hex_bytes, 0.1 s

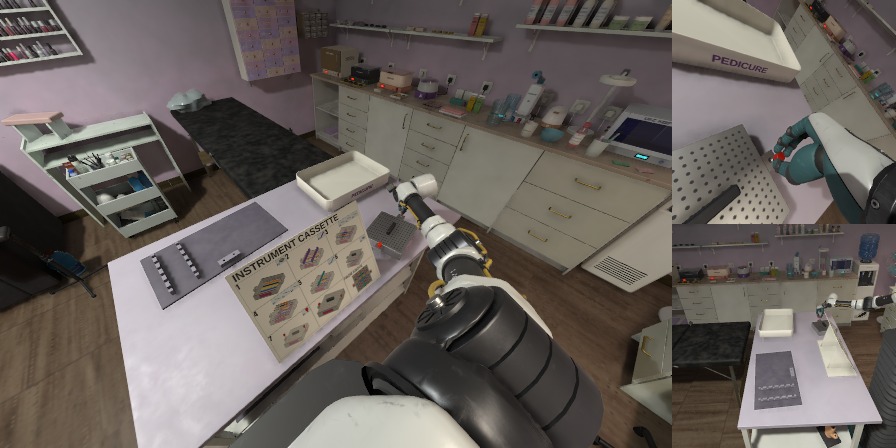R 280 629 707, 0 100 0, 10 0 100, 7, tips 15 35 124, 24 55 126, 6 58 125, -10 43 56, -22 42 51. Base. Head -40 45. Camera 713, 0 71 70, 100 0 0

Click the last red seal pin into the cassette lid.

800800800800800800FFF800800800800800800800800800800800800800800800800800800800800
